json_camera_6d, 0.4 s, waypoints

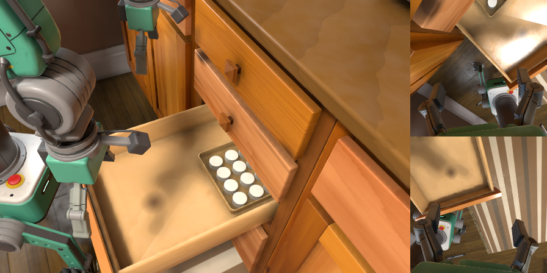R -171 92 534, -2 65 76, -7 75 -65, 116. L -130 -185 767, -4 65 76, -9 75 -65, 116. Camera 1188, 4 -65 -76
{"right": {"position": [-0.171, 0.092, 0.534], "rotation": [0.997, 0.070, -0.029, -0.071, 0.753, -0.654], "gripper": 0.116}, "left": {"position": [-0.130, -0.185, 0.767], "rotation": [0.996, 0.088, -0.028, -0.085, 0.751, -0.655], "gripper": 0.116}}

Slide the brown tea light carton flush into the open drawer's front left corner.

{"right": {"position": [-0.086, 0.079, 0.658], "rotation": [0.952, -0.281, -0.117, 0.143, 0.750, -0.646], "gripper": 0.116}, "left": {"position": [-0.129, -0.185, 0.767], "rotation": [0.996, 0.089, -0.027, -0.085, 0.752, -0.654], "gripper": 0.116}}
